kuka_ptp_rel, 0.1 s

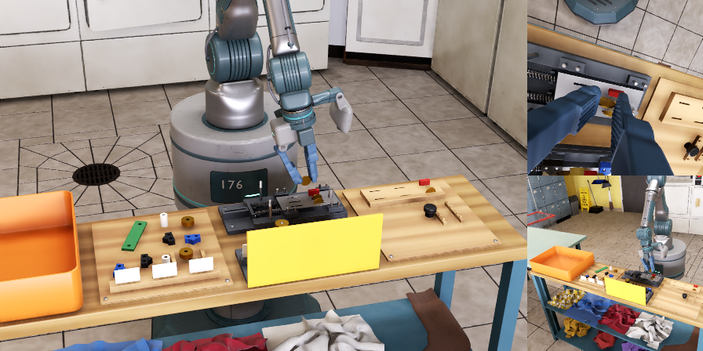R joints -13 16 127 18 38 -10, 420 137 881, -3 19 -98, -15 97 19, 19. Torso joints 93. Base. Camera 1927 -116 1725, -87 9 -48, 10 99 0

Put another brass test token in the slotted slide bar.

PTP_REL {A1 0.76, A2 0.76, A3 0.21, A4 0.33, A5 -0.78, A6 -1.19}
GRIP(13.9)
